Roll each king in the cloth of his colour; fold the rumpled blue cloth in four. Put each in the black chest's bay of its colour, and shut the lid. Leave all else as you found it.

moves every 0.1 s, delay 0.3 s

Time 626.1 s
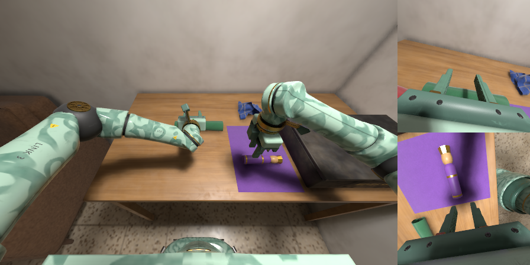C550 R550601315500600500499500400032e612565283 L494606372501531595600500499052e432555308 E500550

Re506482503
Re508474503
Re508472503
Re506471503
Re505471503
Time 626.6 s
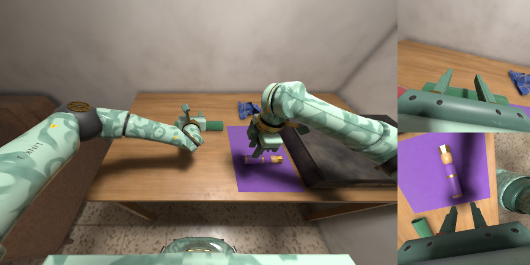C550 R550601315500600500499500400032e613562284 L495606372501531595600500499052e432555307 E500550

Re504476502
hold
R500499500
hold
hold
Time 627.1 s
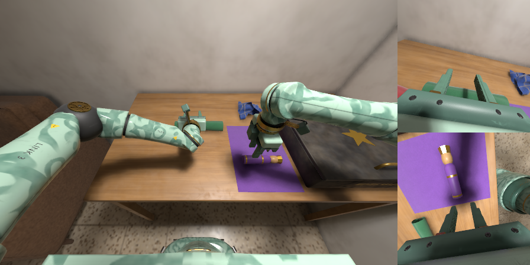C550 R550601315500600500499500400032e616548286 L495607373501531595600500499052e432555308 E500550

hold
B500497500
B500489500
B500479500
L502499500 B500469499
B500461499
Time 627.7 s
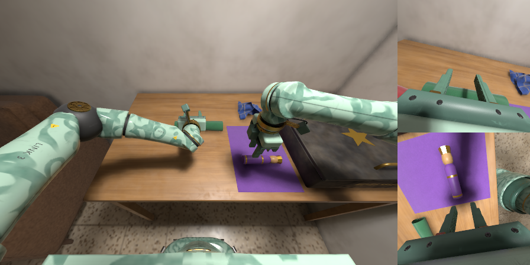C550 R550601315500600500499500400032e616547286 L495607373501531595600500499052e432555307 E500550

B500454499
B500448500
B500444499
B501442499
B501443499
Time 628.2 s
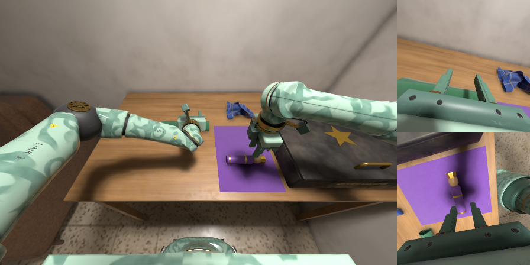C550 R550601315500600500499500400032e613547286 L494607373501531595600500499052e430555307 E500550

B500444499
B500447499
B500452499
B500460499
B500467500
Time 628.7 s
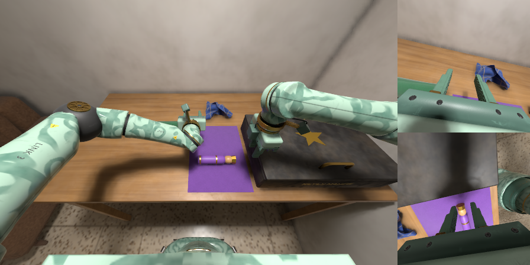C550 R550601315500600500499500400032e616547286 L494607373501531595600500499052e432555308 E500550

R499499499 B500476500
B500486500
hold
hold
hold
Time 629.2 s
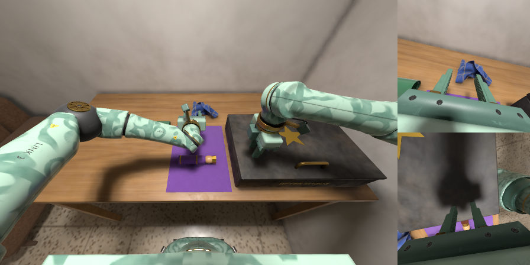C550 R549601315500600500499500400032e615547286 L494607373501531595600500499052e431555308 E500550

hold
hold
hold
hold
R498501498 L496498492496495496492
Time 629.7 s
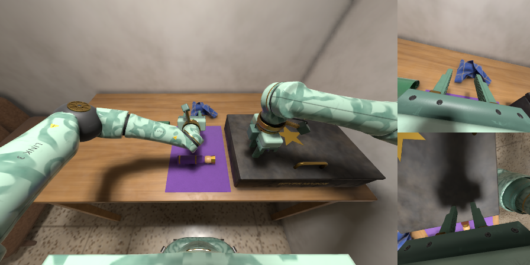C550 R550601315500600500499500400032e616547286 L494607373501531595600500499052e432555307 E500550

R497503497 L492497484493490493500
R495503497 L490497479491487491492
R495503497 L490498479491487491500
R494504496 L491498479491487491496
R494504495 L491499479491487491500e496507497
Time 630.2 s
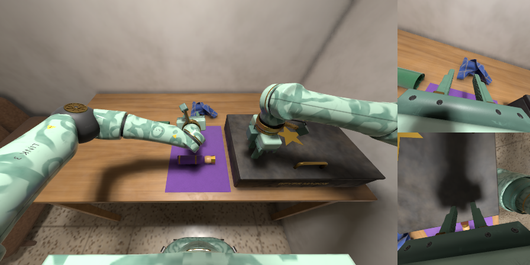C550 R549601314500600500499500400032e616548286 L492606368495537593599494508035e430556307 E500550

R493504495 L492500478491487491500e497507497
R493504495 L493500477491487490500e497509497
R493504495 L493501477491487491500
R493503495 L493501477491487491500
R492504495 L494501477491487491500
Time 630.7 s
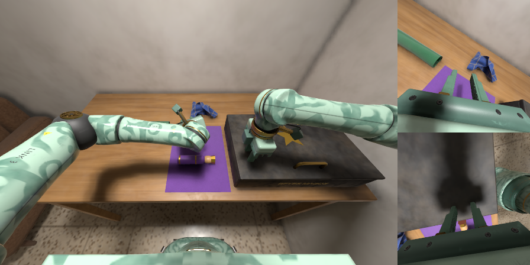C550 R545604312500600500499500400032e613549288 L487605356481556581591480536032e427562305 E500550

R492504495 L494501476491488491500
R492504494 L494502476491488491500
R491504494 L495502475491487491500
R491505494 L496502475491487491500e498493502
R490506493 L496502475491487491500e496483505
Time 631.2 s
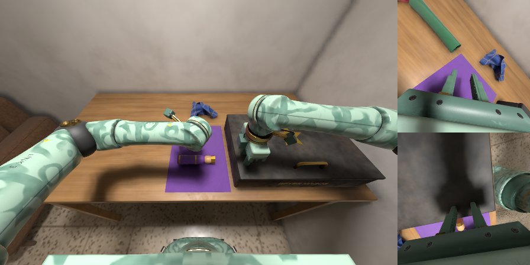C550 R541606310500600500499500400032e611551290 L484606343475572565577474559032e426566303 E500550

R487509492 L495503473490486490500e495478506
R485511491 L495504471490486490500
R483513490 L496505469489486490500
R481515488 L497506467489486490500
R502500502500500500500 L500498513504505504500
